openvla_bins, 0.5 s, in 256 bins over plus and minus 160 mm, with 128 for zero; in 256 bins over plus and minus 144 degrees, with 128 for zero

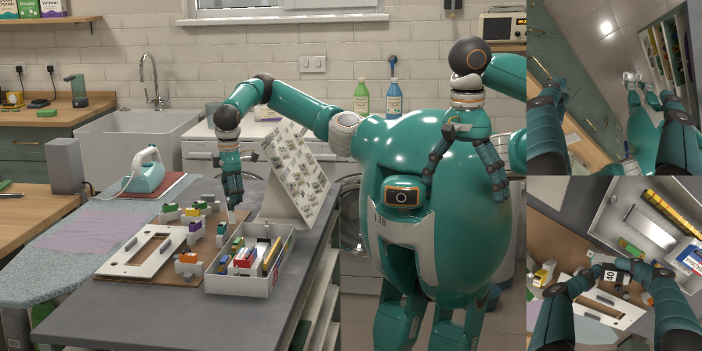R -87 69 1806, 4 95 30, 36 27 -89, 27, tips 0 -25 144, 12 9 142, -12 29 147. L 367 18 1197, 4 95 30, -72 -18 67, 126, tips 0 75 145, 12 -74 147, -12 -74 147. Base. Camera 1647, -5 -95 -30

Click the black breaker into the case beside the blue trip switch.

155 149 67 126 94 117 23 128 128 128 128 128 128 128 128 128 128 128 128 128 128 128 255 128 128 128 128 128 128 128 128 128 128 128 128
